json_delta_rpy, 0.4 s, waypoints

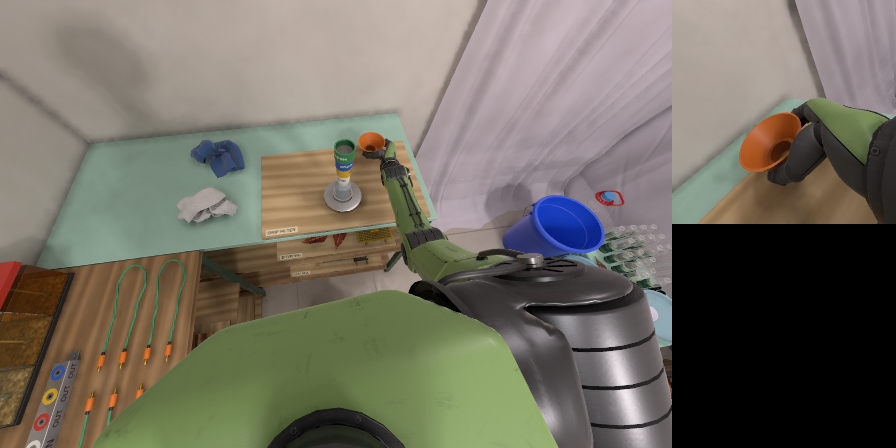R 703 -291 66, 75 44 -50, 51 -86 0, 59, tips 15 9 124, 24 85 125, 7 82 125, -10 42 56. Base. Camera 111 -14 719, 43 -10 -90, -22 -98 0

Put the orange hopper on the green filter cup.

{"arm": {"position": {"x": -21.2, "y": 18.7, "z": 63.4}, "rotation": {"roll": 0.0, "pitch": 0.0, "yaw": 0.5}, "grip": 0.46, "thumb": {"thumb_x": 1.5, "thumb_y": 13.5, "thumb_z": -0.9}, "index": {"index_x": -0.8, "index_y": -10.3, "index_z": -0.3}, "middle": {"middle_x": -0.1, "middle_y": -3.5, "middle_z": -0.4}, "ring": {"ring_x": 0.0, "ring_y": 0.0, "ring_z": -0.1}}, "base": {"forward": -0.1, "left": 0.0, "turn_left": 0.0}}
